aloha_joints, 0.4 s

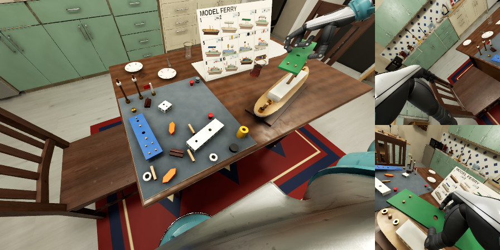R joints 129 89 -93 67 118 -90 -36, 450 -571 205, -11 25 -96, 92 40 0, 33, tips 17 15 109, 17 80 109, 6 45 63. L joints 141 73 -64 107 97 -113 36, 417 380 400, 0 0 -100, -100 0 0, 96, tips 15 12 123, 21 -106 124, 4 -106 125. Torso joints 158. Base. Head -26 54. Camera 203 -32 439, 52 -25 -81, -43 -90 0
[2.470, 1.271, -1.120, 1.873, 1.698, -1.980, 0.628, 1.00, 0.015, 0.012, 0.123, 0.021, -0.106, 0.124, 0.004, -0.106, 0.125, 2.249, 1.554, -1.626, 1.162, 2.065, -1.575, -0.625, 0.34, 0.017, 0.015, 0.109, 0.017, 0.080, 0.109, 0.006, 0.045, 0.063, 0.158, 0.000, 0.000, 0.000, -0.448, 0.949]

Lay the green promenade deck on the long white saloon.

[2.470, 1.270, -1.120, 1.873, 1.698, -1.981, 0.628, 1.00, 0.015, 0.012, 0.123, 0.021, -0.106, 0.124, 0.004, -0.106, 0.125, 2.210, 1.589, -1.620, 1.083, 2.042, -1.543, -0.661, 0.18, 0.017, 0.032, 0.104, 0.019, 0.062, 0.103, 0.006, 0.045, 0.063, 0.158, 0.000, 0.000, 0.000, -0.446, 0.950]
